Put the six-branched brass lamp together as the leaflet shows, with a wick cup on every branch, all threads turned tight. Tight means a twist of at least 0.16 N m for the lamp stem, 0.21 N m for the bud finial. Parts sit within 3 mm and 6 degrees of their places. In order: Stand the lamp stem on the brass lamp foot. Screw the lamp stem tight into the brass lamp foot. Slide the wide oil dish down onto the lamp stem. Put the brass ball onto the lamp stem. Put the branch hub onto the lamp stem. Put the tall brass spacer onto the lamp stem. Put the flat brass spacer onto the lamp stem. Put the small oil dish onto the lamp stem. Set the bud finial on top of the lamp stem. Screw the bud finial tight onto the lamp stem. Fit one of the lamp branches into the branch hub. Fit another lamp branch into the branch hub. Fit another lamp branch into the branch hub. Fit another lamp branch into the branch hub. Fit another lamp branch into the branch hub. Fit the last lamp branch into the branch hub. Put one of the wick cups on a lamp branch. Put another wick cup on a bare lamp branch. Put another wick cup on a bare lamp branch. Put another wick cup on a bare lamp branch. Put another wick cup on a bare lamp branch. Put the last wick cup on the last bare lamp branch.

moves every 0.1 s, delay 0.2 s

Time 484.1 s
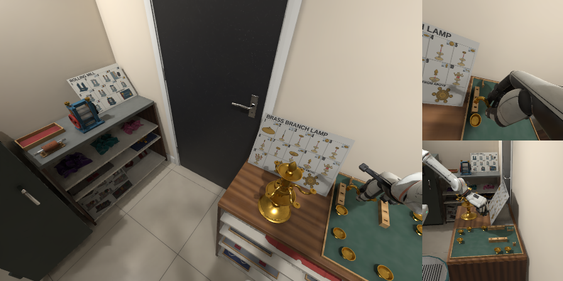C541 R650657347493598519582495557003t521554676i534578678m508579678r485560580l469560572e573537253

R487493494499506501500
R486493494500506500500
R485494494500507500500
R480494492499509501500
R476492490499512501500
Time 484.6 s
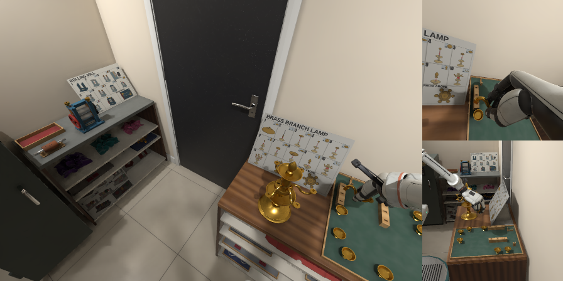C541 R644653344495598520588496547003t521554676i534578678m508579678r485560580l469560572e566534248

R474490489499514500500
R466489488499518500500
R457488486499523500500
R451487484499527500500
R448487485499528501500
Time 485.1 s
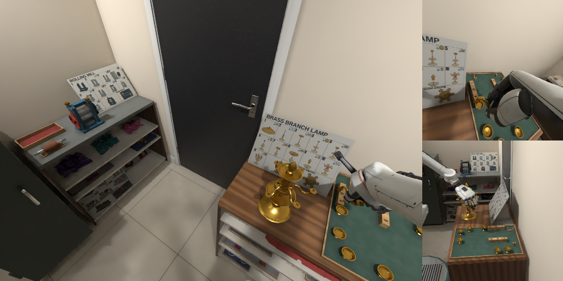C541 R629648338501598521598495520003t521554676i534578678m508579678r485560580l469560572e556532239

R448489487498529502500
R448490490497529502500
R447490492498529502500
R447490493498529503500
R447489494498529503500
